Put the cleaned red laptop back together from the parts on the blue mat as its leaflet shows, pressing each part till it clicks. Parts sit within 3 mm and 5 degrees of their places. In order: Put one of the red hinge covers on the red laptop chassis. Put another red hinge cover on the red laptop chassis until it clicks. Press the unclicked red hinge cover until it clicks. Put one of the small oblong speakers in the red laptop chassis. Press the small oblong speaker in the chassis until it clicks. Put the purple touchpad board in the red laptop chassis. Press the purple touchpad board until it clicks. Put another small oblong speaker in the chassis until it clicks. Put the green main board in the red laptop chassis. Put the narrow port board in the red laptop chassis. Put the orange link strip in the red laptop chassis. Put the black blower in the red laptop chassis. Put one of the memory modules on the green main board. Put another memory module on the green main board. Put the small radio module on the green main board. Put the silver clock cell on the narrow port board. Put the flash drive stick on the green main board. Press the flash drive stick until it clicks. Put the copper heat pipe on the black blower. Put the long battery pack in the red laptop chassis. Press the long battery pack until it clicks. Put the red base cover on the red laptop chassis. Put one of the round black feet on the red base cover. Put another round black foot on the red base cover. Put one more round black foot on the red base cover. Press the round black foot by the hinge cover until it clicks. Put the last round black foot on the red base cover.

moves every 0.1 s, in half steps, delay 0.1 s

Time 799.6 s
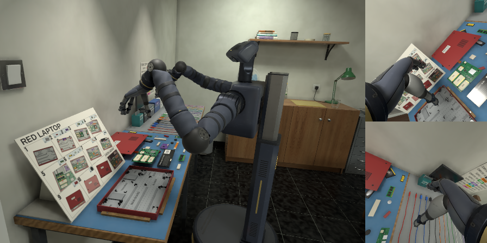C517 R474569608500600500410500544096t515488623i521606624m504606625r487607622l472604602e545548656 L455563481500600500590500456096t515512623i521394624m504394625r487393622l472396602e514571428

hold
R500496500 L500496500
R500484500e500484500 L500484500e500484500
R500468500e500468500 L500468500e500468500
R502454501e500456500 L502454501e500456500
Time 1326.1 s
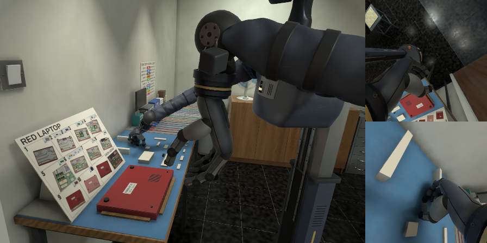C517 R442631550512596526409500541015t517525607i517568608m506543574r490541566l479539560e528546544 L501548334436576511425435514031t515476624i521430625m504431625r488431622l472428610e579510300

Ri501495500
Rt500503500i501495500
Ri500495500
Rt500502500i500495500
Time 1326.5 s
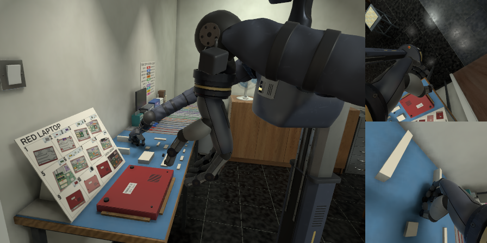C517 R442631550512596526409500541007t517530607i518562608m506543574r490541566l479539560e528546545 L501548334436576511425435514031t515476624i521430625m504431625r488431622l472428610e579510300

Rt500503500i500495500
Rt500500499i500499499
Rt501502498i501497498m500500499r500500499l500500499
Rm500500497r500500497l500500497
Rt501504498i501496498
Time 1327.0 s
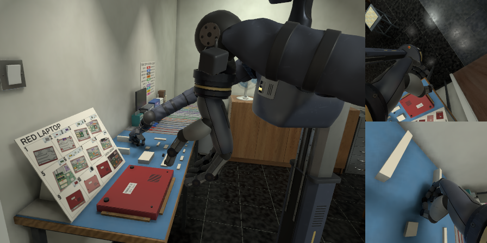C517 R442630550512596526409500541005t518531606i518559608m506543573r490541565l479539559e528546545 L501548334436576511425435514031t515476624i521430625m504431625r488431622l472428610e579510300

Ri501495498m500500497r500500497
Rt500504498m500500497r500500497l500500498
Rt500504498i501494497m500500497l501501498
Rt500505498i501493497m500500497r500500497l501501498
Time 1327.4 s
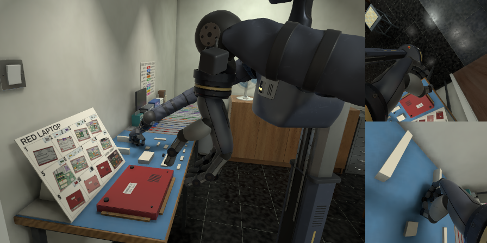C517 R442630550512596525409500541004t518532606i519560608m506544569r490541561l479539556e528546545 L501548334436576511425435514031t515476624i521430625m504431625r488431622l472428610e579510300

R500500500m500500497l501501498
R500490500t500505497m500500497r500501497l500500498
R500478497
R503464482m500501497r500501498l500500498
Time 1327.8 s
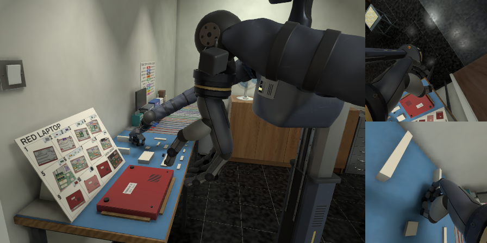C517 R442629550512596526409500541004t518532607i519559608m506544565r490541559l479540554e529545546 L501548334436576511425436514031t515476624i521430625m504431625r488431622l472428610e579510300

R509458462500498500500
R516462437500496500500e505484514
R519468416500496500500r499501499l500501499e498490506
R522474406500496500500e495500496
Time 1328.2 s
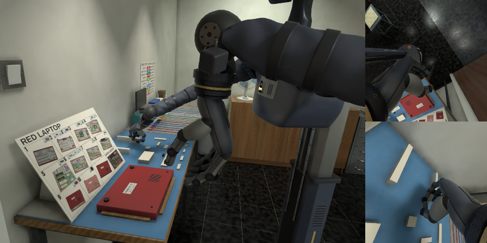C517 R445621539511596526408500539005t518532607i519560608m506545563r490542557l479540552e530542549 L501548334436576511425435514031t515476624i521430625m504431625r488431622l472428610e579510300

R522480401500496500500e491506488
R524486400498494499500
R524488400500494497500
R524490400501496498500
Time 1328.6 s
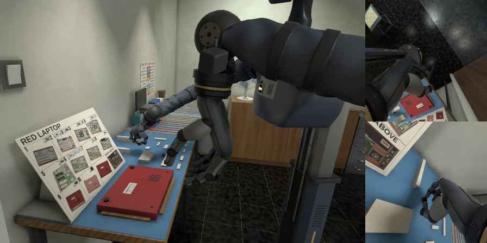C517 R450616518510596526406500535005t518532607i519560608m506545563r490542556l478541551e528544545 L501548334436576511425435514031t515476624i521430625m504431625r488431622l472428610e579510300

R522490399500496500500
R522492399498494499500e475516461
R522494399500494500500e473514457
R524494400500494500500e473518449
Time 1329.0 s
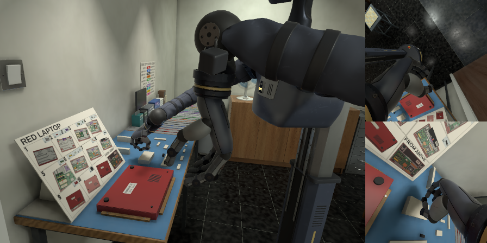C517 R456614496509596526405500532005t518532607i519560608m506545563r490542556l478541551e523548536 L501548334436576511425436514031t515476624i521430625m504431625r488431622l472428610e579510300

R524496400e476520446
R524498400500494500500
R525498398501494498500
R525498398500494497500
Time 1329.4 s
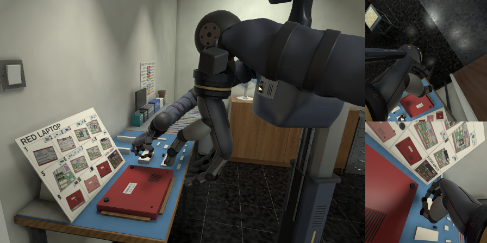C517 R462614474507596527404500528005t518532607i519560608m506545563r490542556l478541551e518553523 L501548334436576511425436514031t515476624i521430625m504431625r488431622l472428610e579510300

R524500400e480516427
R524502400500496500500e483512424
R524500400500494500500e487512422
R524502400500494500500e491512420
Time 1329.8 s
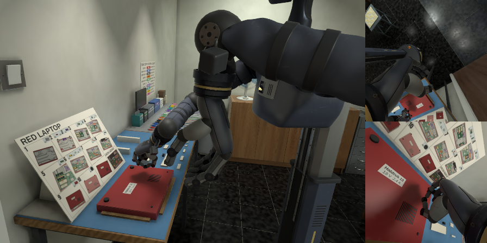C517 R468614451507596527403500524005t518532607i519560608m506545563r490542556l478541551e515557506 L501548334436576511425435514031t515476624i521430625m504431625r488431622l472428610e579510300

R524504400500494500500e494510415
R524504400499494502500e500508412
R524504400499494502500e505506411
R523508404500494500500e505500411
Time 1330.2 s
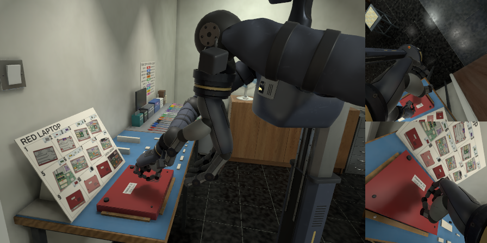C517 R474614429506596527402500520005t518532607i519560608m506545563r490542556l478541551e516558487 L501548334436576511425435514031t515476624i521430625m504431625r488431622l472428610e579510300

R522512409e500484414
R518512423500496500500e503484427
R514514443e511494443
R510520467e514502465
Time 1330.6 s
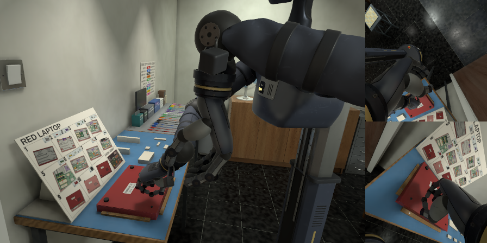C517 R479617411505596528401500517005t518532607i519560608m506545563r490542556l478541551e518556470 L501548334436576511425435514031t515476624i521430625m504431625r488431622l472428610e579510300

R504520488
R501512498
R500504500
hold
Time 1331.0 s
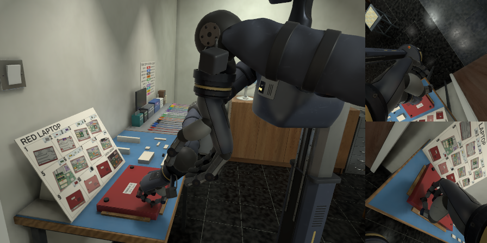C517 R480620408505596528401500517005t518532607i519560608m506545563r490542556l478541551e519557468 L501548334436576511425435514031t515476624i521430625m504431625r488431622l472428610e579510300

hold
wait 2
R494506501499498502500
R492512501500498503500
R493514502
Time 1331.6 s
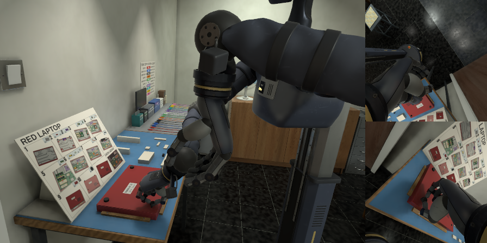C517 R480621408504596528401500516005t518532607i519560608m506545563r490542556l478541551e519557468 L501548334436576511425435514031t515476624i521430625m504431625r488431622l472428610e579510300

R498510499
R502512501
R502514501
R502518501t502503499i501492496r500501499
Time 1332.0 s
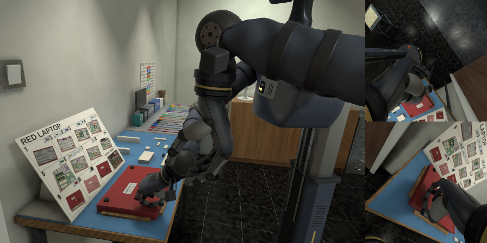C517 R479623408503596528401499516004t517533606i519560608m506545563r490542556l478541551e520557467 L501548334436576511425435514031t515476624i521430625m504431625r488431622l472428610e579510300

R502520501
R500522503
R500524503t502503499
hold
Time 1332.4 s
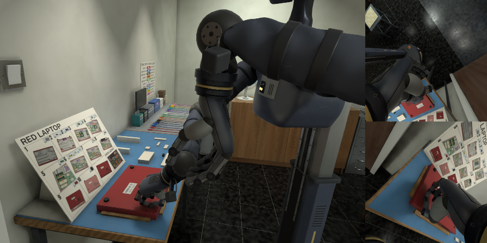C517 R479623408503596528401498516004t515534604i518561608m506545563r490543556l478541551e520557467 L501547335436576511425435514031t515476624i521430625m504431625r488431622l472428610e579510300

hold
hold
R499526504
R499528504
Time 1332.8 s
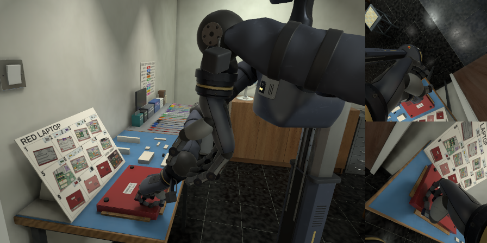C517 R479624407502596527401498516004t515534603i518562608m506545563r490543556l478541551e521558467 L501547335436576511425435514031t515476624i521430625m504431625r488431622l472428610e579510300

R499528504
hold
hold
R499518504t502501501i501495499
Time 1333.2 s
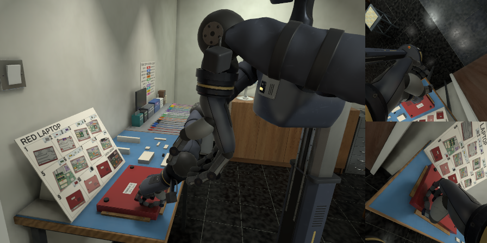C517 R479624407502596527401498516004t514534603i518562608m506545563r490543556l478541551e521558466 L502547335436576510425435514031t515476624i521430625m504431625r488431622l472428610e579510300

R499506504t500500501i500499500
R499494504t500498500i500501500
R499484504t499497501i499503500
R500478503
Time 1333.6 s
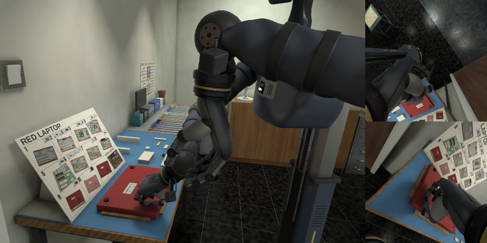C517 R479622408503596528401499516006t514533603i518563608m506545563r490543556l478541551e520557468 L500548334436576511425436514031t515476624i521430625m504431625r488431622l472428610e579510300

R502480501t501498501m500499505r500499502l500499503
Rt502498501i500501500m500500506r500498506
R500498500t503498502m500500506r500499504l501497504
Rt502498502m500500506r500497504l501499504
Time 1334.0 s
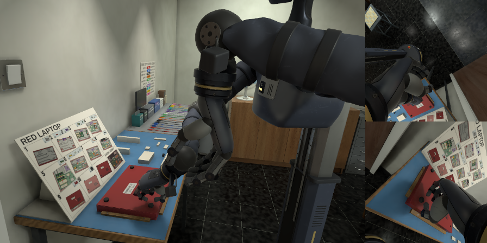C517 R479620408503596528401499516010t516530605i517565608m506544569r490541560l478540554e519557468 L501548334436576511425435514031t515476624i521430625m504431625r488431622l472428610e579510300

Rm500499505r500498504l501499504
Rt501504500i501496500m500500504r500499505l500500504
R500500500494500501500i501495500m500500502
R500500500488500503500i500495500r500501502
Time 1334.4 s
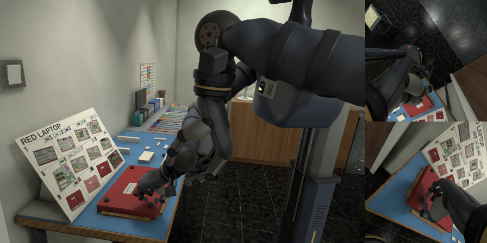C517 R479619408503596527401499516006t518532606i518563608m506544574r490540565l478539559e519557469 L501548334436576511425435514031t515476624i521430625m504431625r488431622l472428610e579510300

R502500501483500502500t500502500i500495500e494504531
R502500501483498502500i500495500
R500500500483498502500t500502500i501495500
R503500500482500504500t500502500i501495500
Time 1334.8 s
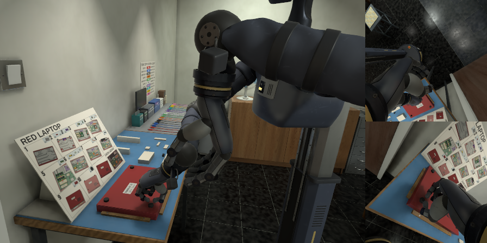C517 R479620407502599514401499515001t518534606i518557608m506543574r490540566l478539560e518558475 L501548334436576511425435514031t515476624i521430625m504431625r488431622l472428610e579510300

R501500498482500504500t500503500i501495499
R500502500483500502500t500503500i500495499
R502500501486500502500t500503500i500497500
R502502501490500500500t500503500
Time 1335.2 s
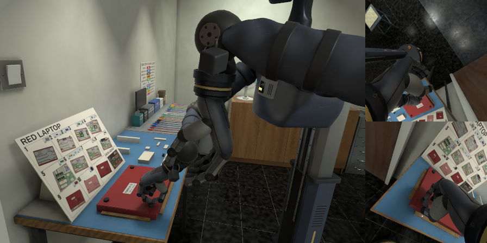C517 R479620407500600503401500515000t518537606i519552608m506543574r490540566l478539560e518560480 L501548334436576511425435514031t515476624i521430625m504431625r488431622l472428610e579510300

R500508500494500501500t500504500
R500516500t500504500
R500516500t500500499i500498499
R500512500t500502498i500497498m500500498r500500498l501500499
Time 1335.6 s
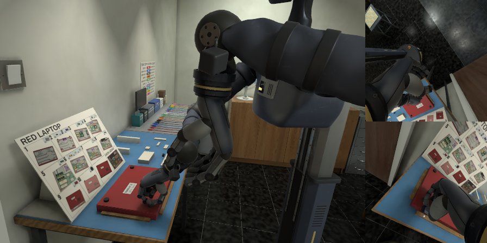C517 R479622406499600499401499515000t517540606i519552608m506543574r490540566l478539560e519562482 L501548334436576511425435514031t515476624i521430625m504431625r488431622l472428610e579510300

R502514501t502511493i503489493m500500497r500500497l501501498
R502518501t503520487i504482486m500500497r500500497l501500497
R502520501t504524482i505478482m500500497r500500497l501500497
R502522501i505479483m500500497r500500497
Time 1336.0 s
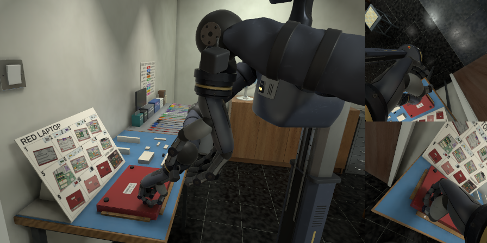C517 R479622406499600499401499515000t517540605i520550606m506544571r490540563l479539557e520562482 L501547335436576511425435514031t515476624i521430625m504431625r488431622l472428610e579510300

Rt505524483m500500497r500500497l500500498
Rm500500497r500500497l500500498
Rm500500497l500500498
Rm500500497r500501497l500501498
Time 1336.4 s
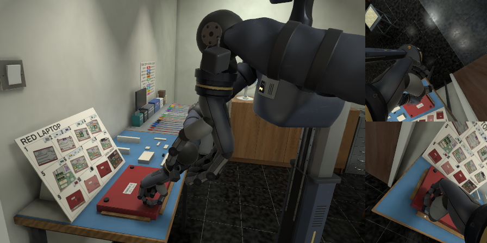C517 R479622406498600498401499515000t517541605i520550606m506544567r490540559l479539554e520562482 L501547335436576511425435514031t515476624i521430625m504431625r488431622l472428610e579510300

Rm500500497l500501498
R502526501
R502530501m500501498r500501499l500501499
Rl500501499
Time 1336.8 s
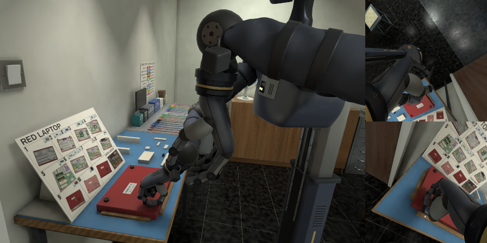C517 R479622406498600498401498515000t517541605i520550606m507544564r490541557l479540552e520562482 L501547335436576510425435514031t515476624i521430625m504431625r488431622l472428610e579510300

Rr500501499
Rr499501499l500501499
R500530503r499501499
R500528503r500501499
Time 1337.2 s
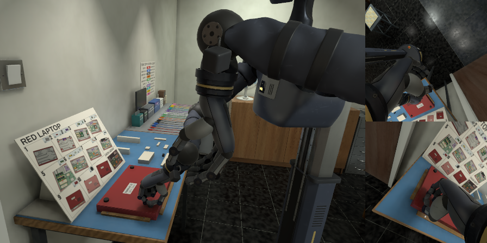C517 R479622406498600498401498515000t517541604i520550606m507545563r490542556l478542551e520562482 L501547335436576510425435514031t515476624i521430625m504431625r488431622l472428610e579510300

R500516503e497498498
R500500503r500501500
R500484503
R502470501
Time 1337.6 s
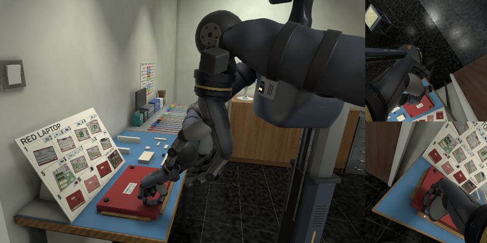C517 R479622406499600499401500515000t517541606i520550607m507545563r490543556l478542551e519561482 L501548334436576511425436514031t515476624i521430625m504431625r488431622l472428610e579510300

R502468501t505524481
R502476501i505478481
hold
R498498499t505523483i505479483
